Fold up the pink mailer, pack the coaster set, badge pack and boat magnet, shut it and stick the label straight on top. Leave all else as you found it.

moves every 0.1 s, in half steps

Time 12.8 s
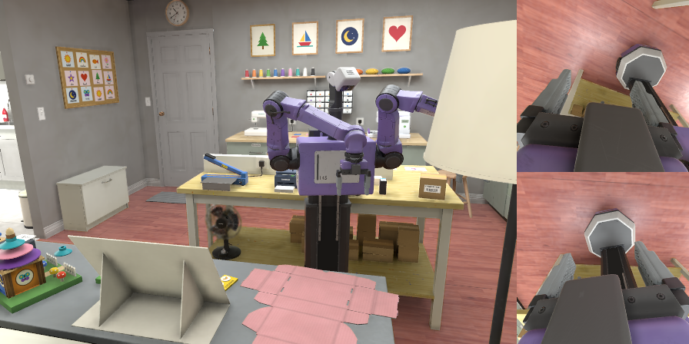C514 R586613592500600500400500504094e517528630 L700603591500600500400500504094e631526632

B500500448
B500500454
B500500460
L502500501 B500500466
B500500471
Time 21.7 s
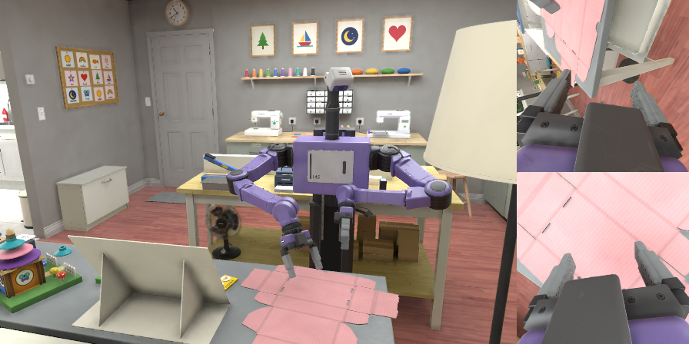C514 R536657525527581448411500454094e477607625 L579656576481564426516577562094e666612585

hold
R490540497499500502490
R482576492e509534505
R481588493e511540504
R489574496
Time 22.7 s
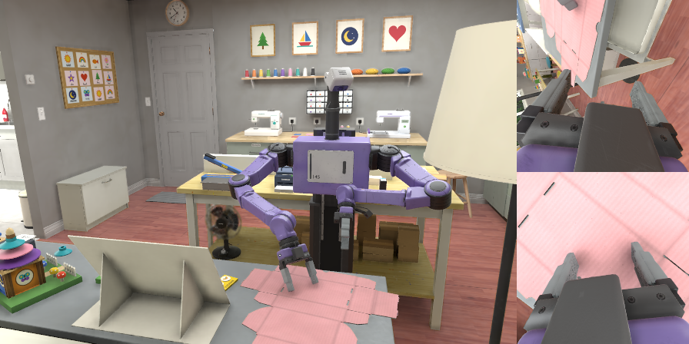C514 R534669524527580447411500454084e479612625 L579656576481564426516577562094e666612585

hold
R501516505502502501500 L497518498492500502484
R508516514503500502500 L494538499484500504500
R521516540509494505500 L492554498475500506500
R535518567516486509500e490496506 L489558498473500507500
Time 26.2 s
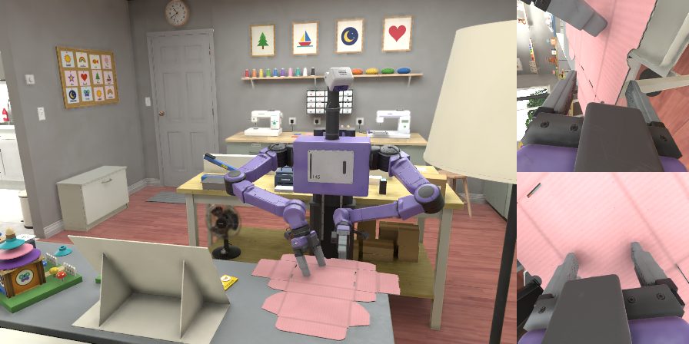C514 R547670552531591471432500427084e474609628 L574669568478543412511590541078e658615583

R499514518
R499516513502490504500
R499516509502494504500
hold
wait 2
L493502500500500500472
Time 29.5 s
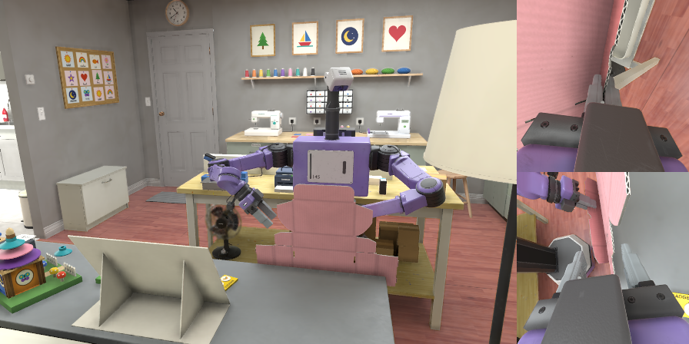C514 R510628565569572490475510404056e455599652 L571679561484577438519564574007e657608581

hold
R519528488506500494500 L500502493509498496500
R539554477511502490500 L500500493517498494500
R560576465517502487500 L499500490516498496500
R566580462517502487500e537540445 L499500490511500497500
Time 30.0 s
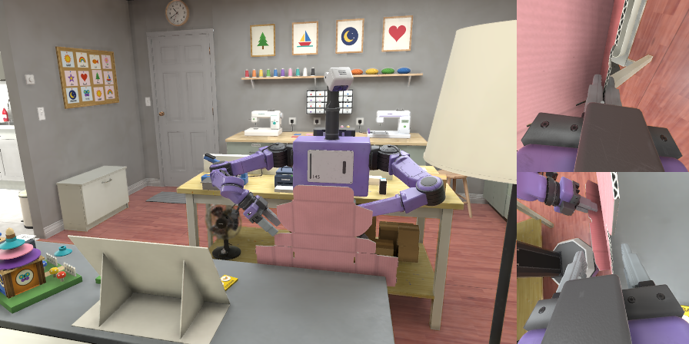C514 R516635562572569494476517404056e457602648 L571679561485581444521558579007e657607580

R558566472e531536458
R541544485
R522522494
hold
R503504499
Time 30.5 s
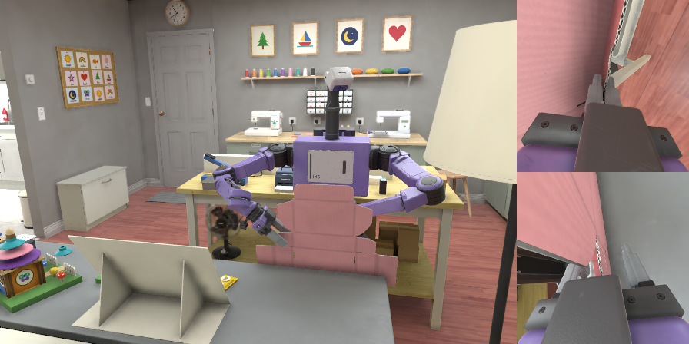C514 R523642559574567496476521405056e461607643 L570679561486582445521557580007e657606580

R501502498500500500460
R500502500500500500460
R500500500500500500460
R500500500500500500479
hold
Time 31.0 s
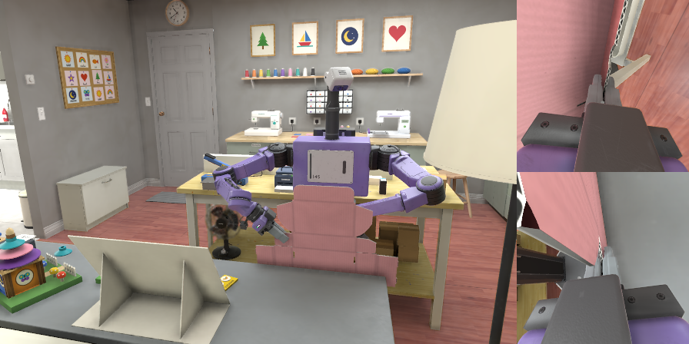C514 R523643559574567496476521405007e461607643 L570679561486582445521557580007e657606580

hold
R500500500497500501500 L501500498
R500502500485500503500 L502498504497500501500e505508503
R500506500470500508500 L505492512495500501500
R497510489456500511500 L507488520490498501500
R494514475451500513500 L507484527486498504500
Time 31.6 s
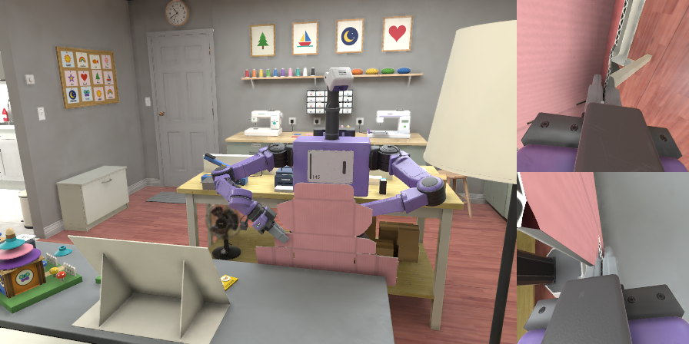C514 R523643559573567487475509404007e459607646 L571678562486581443521559578007e658607580

R491524464449500516500 L506478529486500504500
R488532458447500515500e496526523 L504474525490500506500
R489540456446500517500e497530524 L505468519
R491546460446500517500e499534525 L503466515496500502500
R491554464446500517500e501536526 L502466513
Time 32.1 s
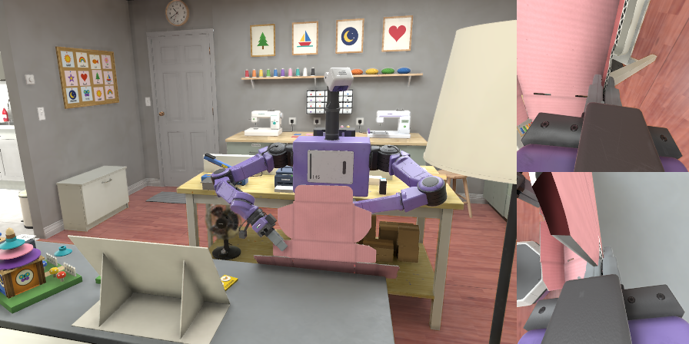C514 R521649551567565464476473407007e458612651 L572673567485577439520563575007e659607581

R491560472446500517500e503542530 L501468510
R493564477446500517500 L500470504
R496564484447502515500 L500474500
R496568491448500514500 L499478497496498502500
R497568494453500512500 L500484496497498501500
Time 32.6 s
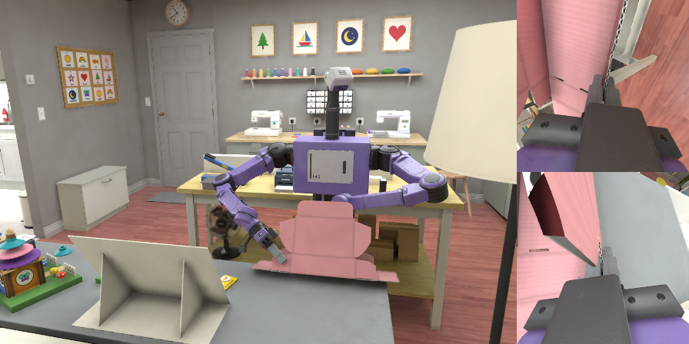C514 R520660547561554442480440423007e459620657 L573667568484577438520564574007e660604580

R495552488478500506500 L498490487508498498500
R494530483508500498500 L496496479523498493500e501490498
R492510479530500492500 L495498476535498488500
R493502480541500489500 L498498480539498488500
R495502485546500490500e515488451 L499498486542498488500
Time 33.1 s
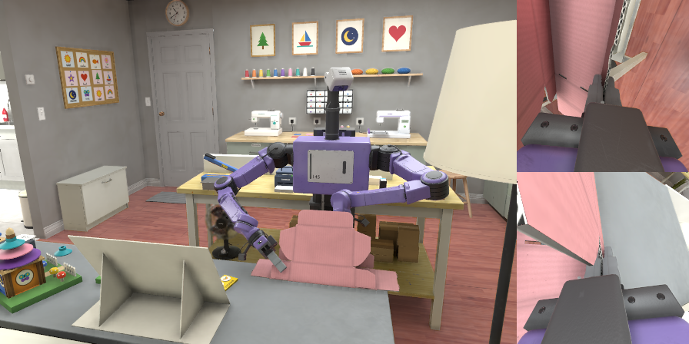C514 R519665544561555443480441422007e461622655 L572665566486585449522553582007e660601580

R494502487548500489500 L498498487542498488500
R494502487548500489500 L498498487542498488500
R495504485548500489500 L498500487542498488500
R495504485548500489500 L498500487542498488500
R494506487548500489500 L498502487542498488500e474498494
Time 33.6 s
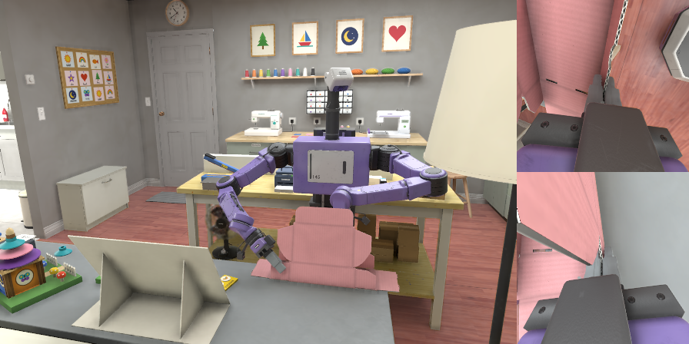C514 R519664542566565462476470408007e465619644 L572664564493597475525526593007e658598579

R495506488548500489500 L496502486542498488500
R495508488546500490500 L498502487541498489500
R496508491534500494500 L497504489531498490500
hold
hold
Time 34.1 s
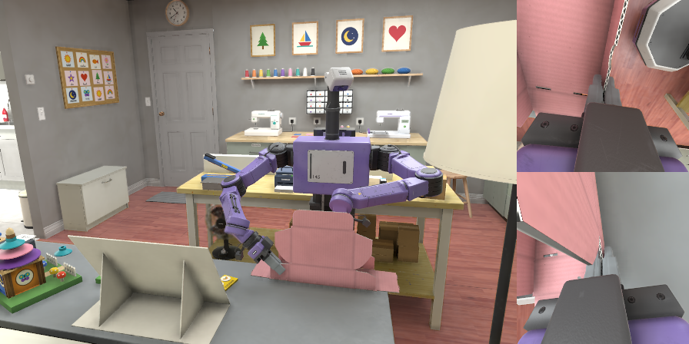C514 R518663540571568479475496403006e471615634 L571664562499600499526501597007e653598578

R497510501504500500500
hold
hold
R499510502502500501536
hold
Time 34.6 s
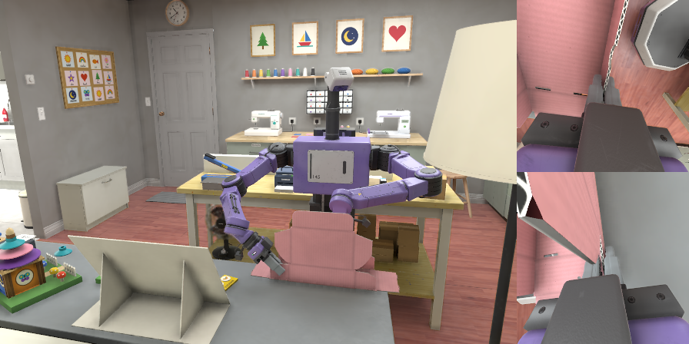C514 R518664540571568480475498403027e471615634 L571664562499600500525500597007e653598578

R499508502
hold
R498498503501502503500 L502502501
R482498527499508513500e468496535
R468498551496516526500
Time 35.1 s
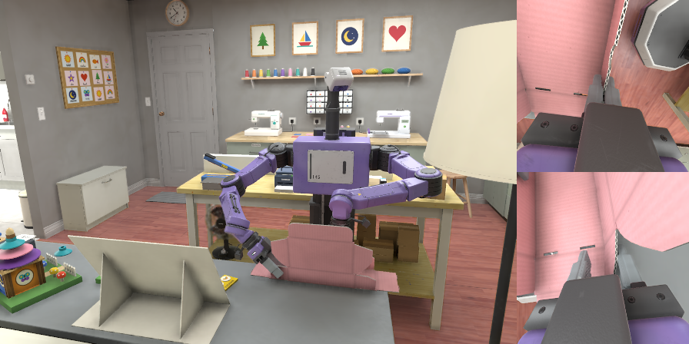C514 R517665542568571479473497404043e470615635 L571664562499600500526500597007e653598578

R482498575493520535500
R510496582488520540500
R547496570486518540500
R573496550485516542500e483478518
R586496523486514543500
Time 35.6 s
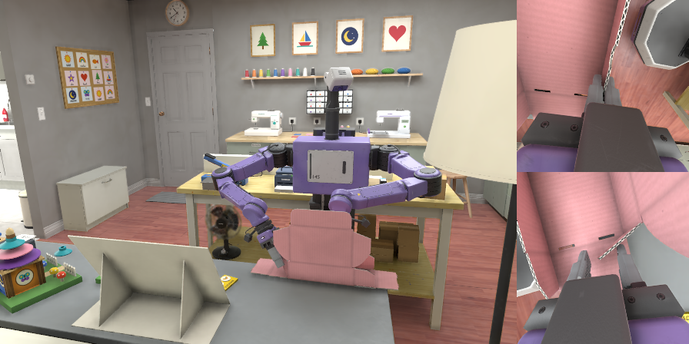C514 R521664555542584465463480409043e459609648 L571664562500600501526499596007e652598578

R585494497487512546500
R577494471489510547500
R559496463492508546460
R510494494498504536460e527486458
R459494538506500525475e485484514
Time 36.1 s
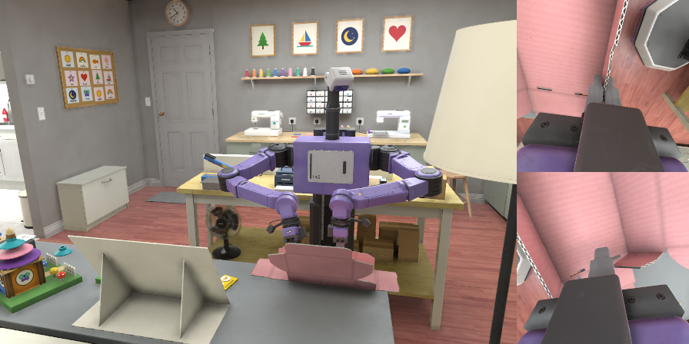C514 R532663552515590459467465412000e467607635 L571664562499600501525500597007e653598578

R414494575515496511500e448480565
R394498591520496502500e436476590
R391500596524494495500e441480597
R402502600525494494500
R439506612525494494500
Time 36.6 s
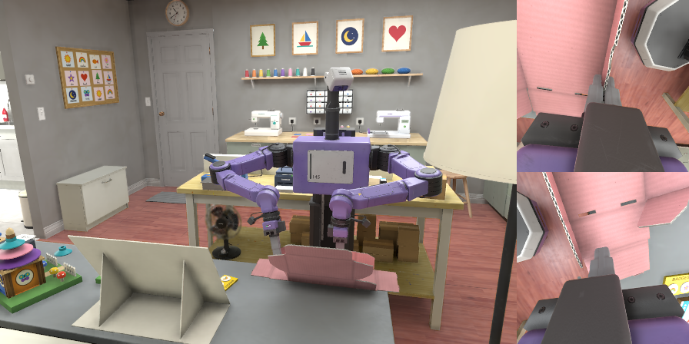C514 R513663569515595471470476408000e456603651 L571664562500600500525500597007e653598578

R484510618522494494500
R537512587520494493500
R572510540519496495500e515510467
R561504480515496497500
R532500433513498501500
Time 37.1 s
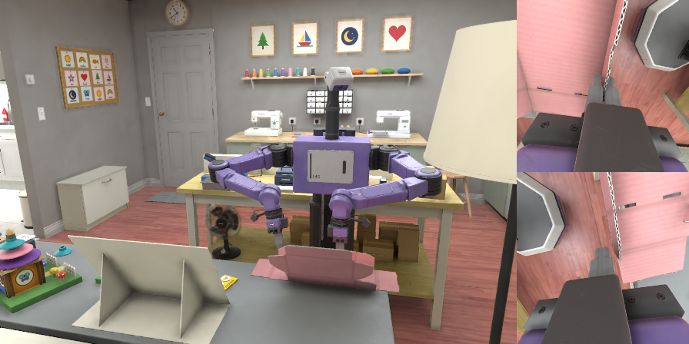C514 R520665580518597483472489405000e455602654 L571664562500600500525500597007e653598578

R514498409
R518496402
R539496409e551506421
R559496423e556510424
R582498446e558510429
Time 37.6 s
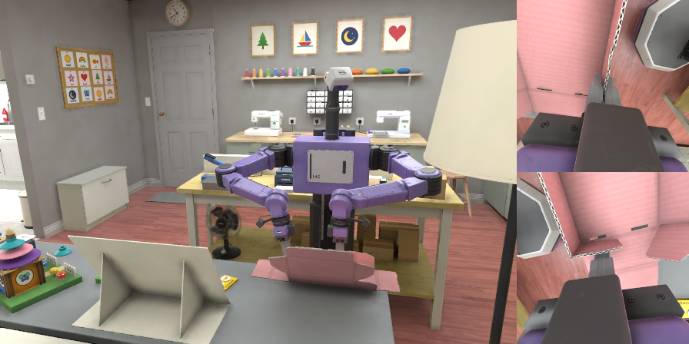C514 R526664562517598487472492404000e464603637 L571664562500600500524500597007e653597578

R595500468e554508439
R576500484
R547500495
L500502500
hold
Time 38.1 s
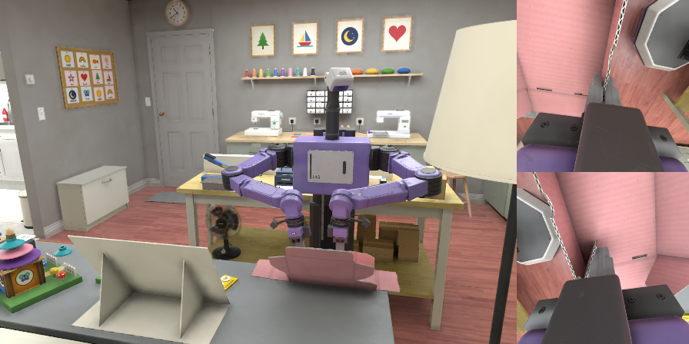C514 R537664560517597486472491404000e471604629 L571664562500600500525500597007e653598578

hold
hold
hold
R484458491505498503500
R467420481509494505500e505460487
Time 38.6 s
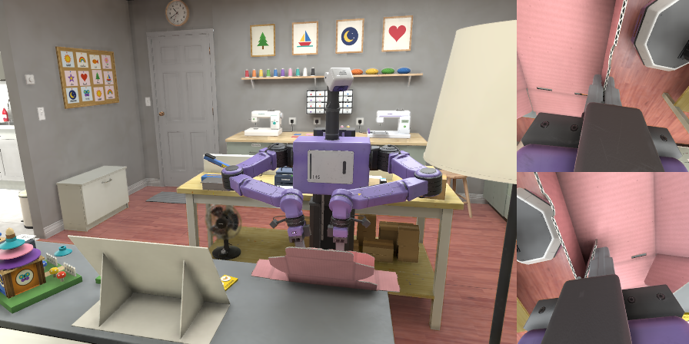C514 R536662559517598487473492404000e471603629 L571664562500600500525500597007e653598578

R442406457512494507500
R426426436516496509540
R425462419512498514540
R433492417510498518540e559488451
R456520437508500518540
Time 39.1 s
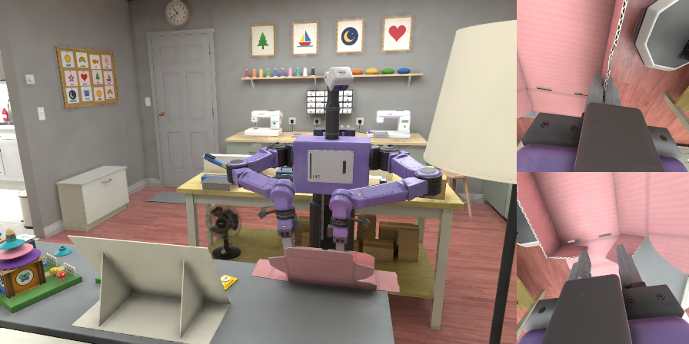C514 R524651546509600496476498403056e477595623 L571664562500600500525500597007e653597578

R477536461504500516538
R490534482
hold
R497510498
hold
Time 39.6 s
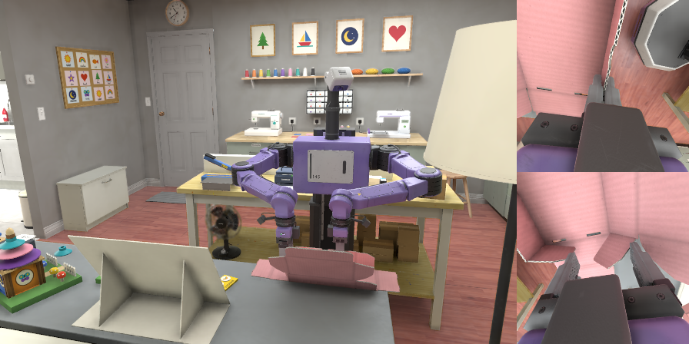C514 R521655543503600497476498403080e482597619 L571664562500600500525500597007e653597578

hold
hold
R507502527501500503500
R515502553
R520506569504500505500e465496524
R519510567506500506500e472498521
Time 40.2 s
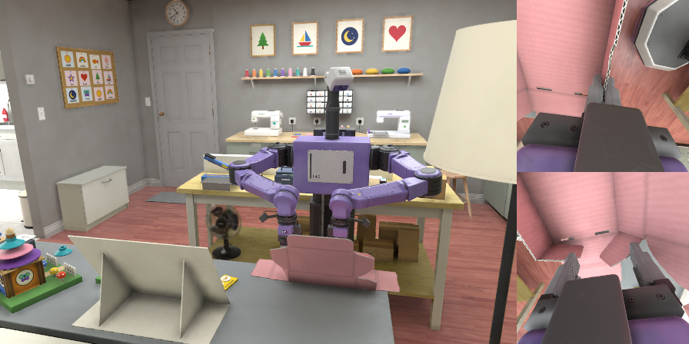C514 R523655549501600497476497403080e479596622 L571664562500600500525500597007e653597578

R518516548e488502509
R516518528e495504504
R523518511e506506497
R534520506e515510490
R537526501e522514485
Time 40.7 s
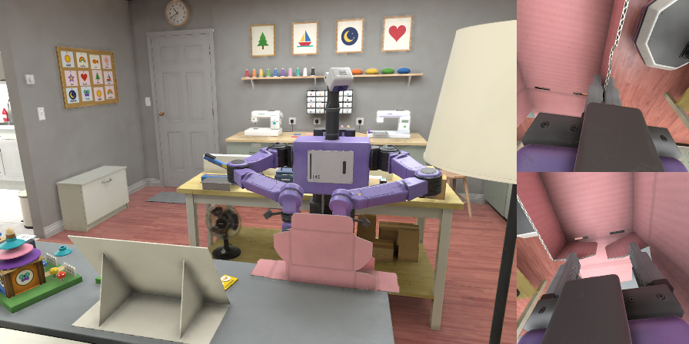C514 R526656554499600498476498403078e478595622 L571664562500600499526501597007e653598578

R532530500
R522530501
R513530501501500498497
hold
hold
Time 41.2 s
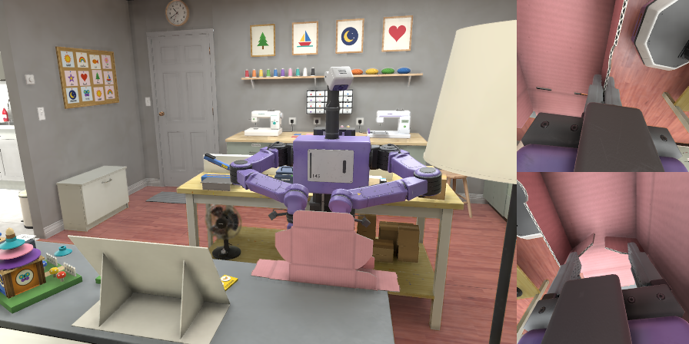C514 R530656554499600500476500403075e480596621 L571664562500600500525500597007e652597578

hold
hold
hold
R503526502500500500503 L498506499500500500540
L498506499500500500540
L499504497500500500532
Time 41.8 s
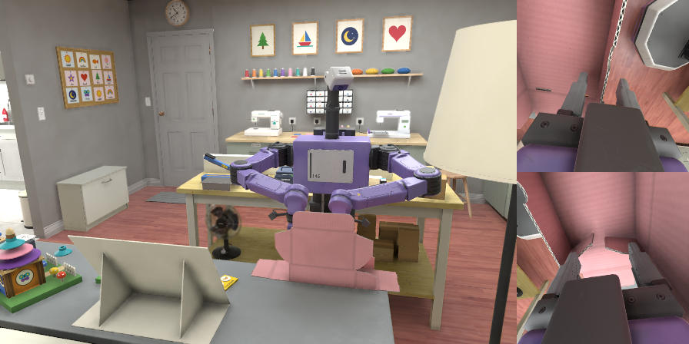C514 R530657554499600500476500403076e481596621 L571665562501600500525500597047e652597578

hold
L520500489500500507500e531510507
L557498473501500519500e585516522
L593498457502498529500e629524541
L615496449500498535500
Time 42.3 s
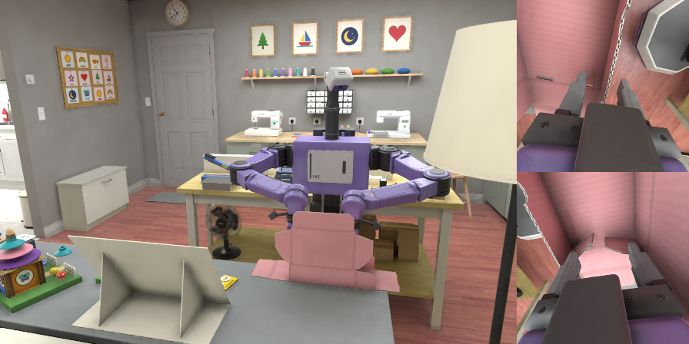C514 R530657554500600500476500403076e481596620 L580664558490600500524502597050e662599580

L612496443500498532500
L595498437
L558500432
L511500430e487508495
L467500437e454508475
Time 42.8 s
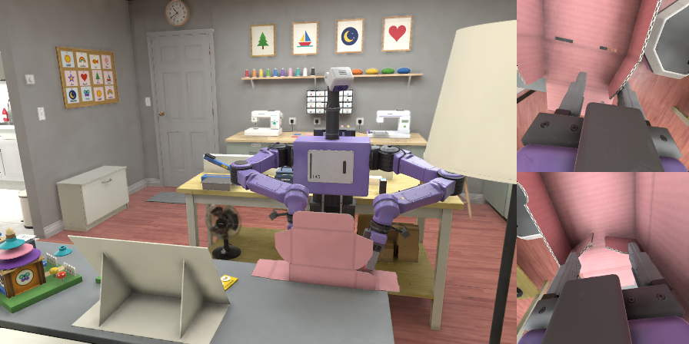C514 R530657554499600500475499403076e481596620 L593664546479598500523505597050e678601588

L435500453501500503500e436508467
L420500474501500505500e435508469
L416498493e442506476
L419498511500498507500e453506482
L428498527e463508488
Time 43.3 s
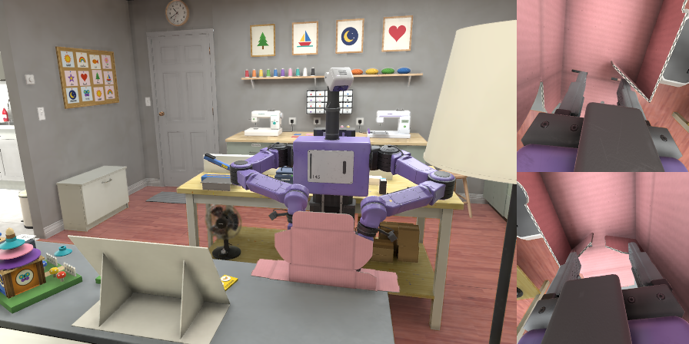C514 R530657553499600500475499403076e481596620 L579663543476597501523505597050e666602582

L464500518501498514500e499512502
L518500490501498526500e549518524
L571502463502498536500e591520546
L607502452504496544500e611520563
L623502449505496547500e609518571
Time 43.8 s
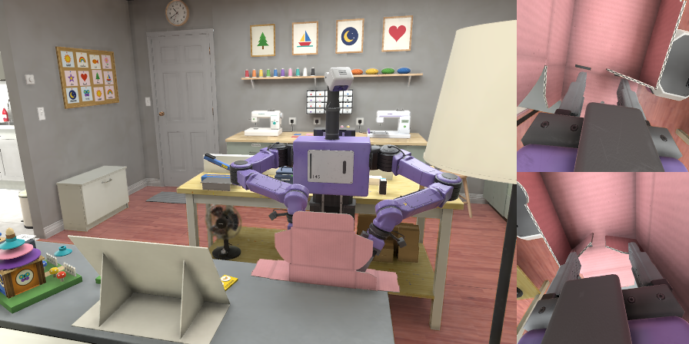C514 R531657554500600500476500403076e480596621 L586663541457590502520508598050e675605587

L626500444508498546500e588514563
L599502426508498542532e543518537
L554504400507500536500e484524495
L494506408505500526500e447526471
L438508447e438522464
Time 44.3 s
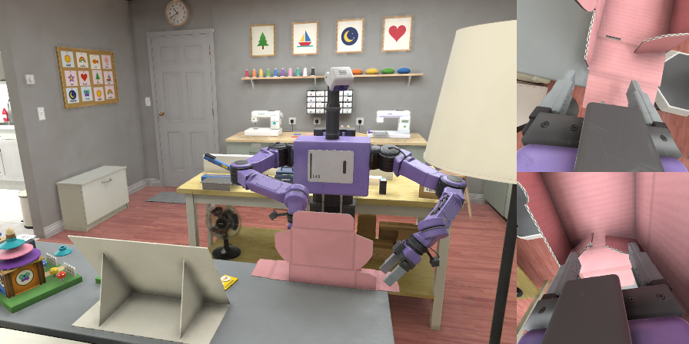C514 R531657554499600500476500403076e480596621 L599663525436576505518508598082e682609592

L421506505501500498500
L440502555496502479500
L465502579493502464484
L479502576492502454500
L472502563494504450500e475468476
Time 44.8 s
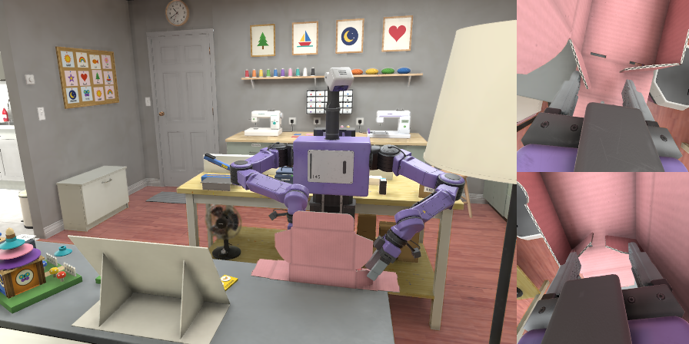C514 R531657554499600500476499403076e481596620 L590664535450586503520507598066e679607589

L461502547498504448500e447474464
L450502533498506448500
L444502525499504446500
L432502521499504458500
L422500519501502475500
